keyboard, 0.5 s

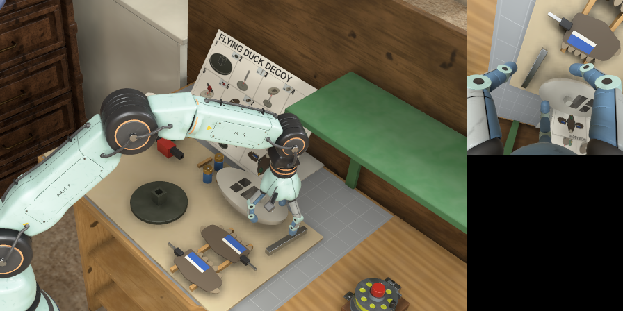R 169 1155 1093, -1 100 0, -64 -1 77, 91, tips 0 -57 147, 45 26 147, -45 26 147. Base. Camera 1268, 4 66 75, 100 -6 0

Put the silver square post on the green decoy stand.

> d30 f48 s6 e1 z2 thumb 0 -6 -1 index 17 10 2 middle -17 10 2
